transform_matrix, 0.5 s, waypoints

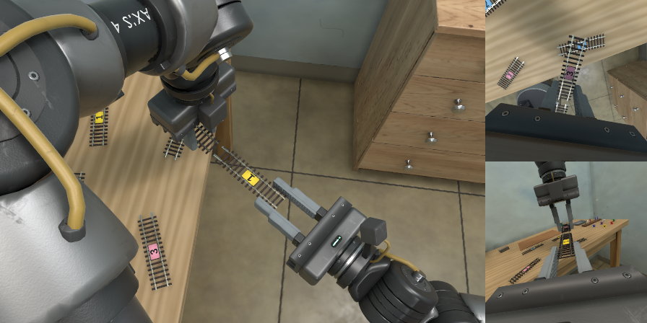R 438 351 873, 50 87 0, 87 -50 0, 29. L 509 472 886, 0 0 -100, 86 -50 0, 29. Camera 215 351 1445, 42 8 -90, 21 -98 1
right matrix: -0.002 0.867 0.499 0.438 0.003 -0.499 0.867 0.351 1.000 0.003 -0.002 0.873; gripper: 0.029
left matrix: 0.504 0.864 -0.001 0.509 0.864 -0.504 -0.003 0.472 -0.003 0.001 -1.000 0.886; gripper: 0.029

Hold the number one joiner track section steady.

right matrix: -0.002 0.866 0.499 0.438 0.003 -0.499 0.866 0.351 1.000 0.004 -0.002 0.873; gripper: 0.016
left matrix: 0.591 0.807 0.002 0.517 0.807 -0.591 0.000 0.494 0.001 0.001 -1.000 0.879; gripper: 0.016
